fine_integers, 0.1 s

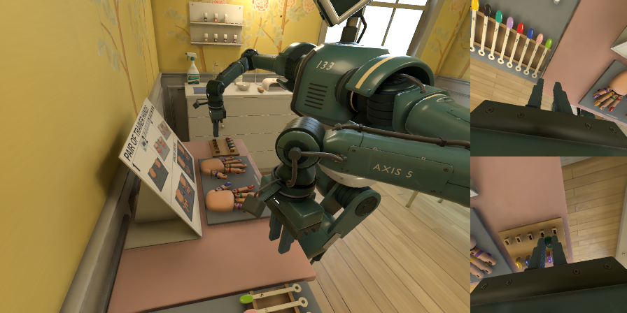R 356 -320 60, -1 0 -100, -1 -100 0, 14. L 335 365 144, 0 -1 -100, 22 -97 1, 21. Base. Camera 495 621 488, -21 -84 -50, -97 22 4
35611,-31977,5961,31383,-179,-100,1386,33501,36499,14371,31154,3508,-8,2092,0,0,0

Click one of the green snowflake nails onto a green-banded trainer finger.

34860,-26848,6770,31383,-156,-131,0,33533,36526,14361,31151,3507,-11,2092,0,2,1
